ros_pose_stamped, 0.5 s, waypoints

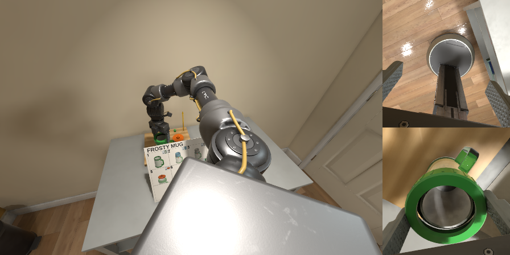R 488 -561 168, 0 0 -100, -100 10 0, 92. L 362 136 536, 0 0 -100, 0 -100 0, 110. Base. Head -67 40. Camera 83 -79 762, 30 -70 -65, -92 -39 0
right_pose: {position: {x: 0.4876, y: -0.5609, z: 0.1684}, orientation: {x: 0.673, y: -0.740, z: -0.002, w: 0.002}}
right_gripper: {position: 0.0920}
left_pose: {position: {x: 0.3622, y: 0.1363, z: 0.5355}, orientation: {x: 1.000, y: 0.001, z: 0.000, w: 0.000}}
left_gripper: {position: 0.1100}
base: {forward: 0.0000, left: 0.0000, turn_left: 0.000}
head: {pan: -1.170, tilt: 0.703}

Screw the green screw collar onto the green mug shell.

right_pose: {position: {x: 0.4873, y: -0.5603, z: 0.1555}, orientation: {x: 0.673, y: -0.740, z: -0.002, w: 0.001}}
right_gripper: {position: 0.0760}
left_pose: {position: {x: 0.3623, y: 0.1367, z: 0.5354}, orientation: {x: 1.000, y: 0.001, z: 0.000, w: 0.000}}
base: {forward: 0.0004, left: 0.0000, turn_left: 0.000}
head: {pan: -1.167, tilt: 0.702}
